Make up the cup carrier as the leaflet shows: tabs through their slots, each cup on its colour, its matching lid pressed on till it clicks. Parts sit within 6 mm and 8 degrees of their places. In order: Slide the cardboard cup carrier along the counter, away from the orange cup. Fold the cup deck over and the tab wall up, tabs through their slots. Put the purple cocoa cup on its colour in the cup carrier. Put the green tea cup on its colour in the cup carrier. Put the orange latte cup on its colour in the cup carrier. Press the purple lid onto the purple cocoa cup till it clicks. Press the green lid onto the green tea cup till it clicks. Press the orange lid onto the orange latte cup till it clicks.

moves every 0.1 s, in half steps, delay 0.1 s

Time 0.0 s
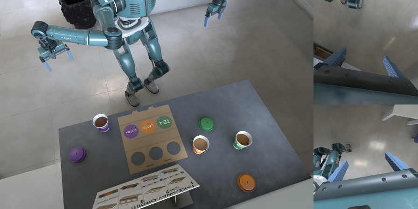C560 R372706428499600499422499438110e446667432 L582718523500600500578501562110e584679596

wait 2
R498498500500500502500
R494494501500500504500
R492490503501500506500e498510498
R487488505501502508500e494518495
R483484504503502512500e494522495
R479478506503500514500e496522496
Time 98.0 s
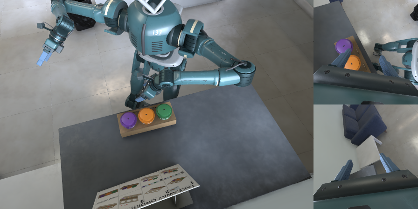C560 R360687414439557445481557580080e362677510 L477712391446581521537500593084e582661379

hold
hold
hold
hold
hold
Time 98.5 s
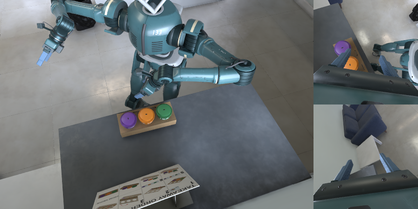C560 R360687414439557445481557580080e362677510 L476711392446581522537500593084e581660379

hold
hold
hold
hold
hold
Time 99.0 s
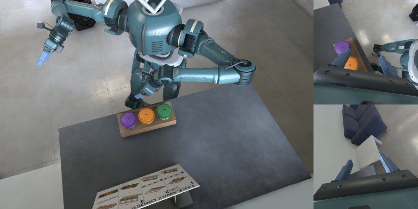C560 R360687414439557445481557580080e362677510 L476711392445581522537500593084e581660379

hold
hold
hold
hold
hold
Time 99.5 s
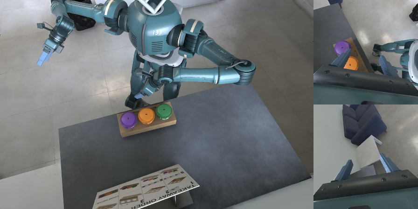C560 R360687414439557445481557580080e362677510 L476711392445581522537500593084e581660379

done
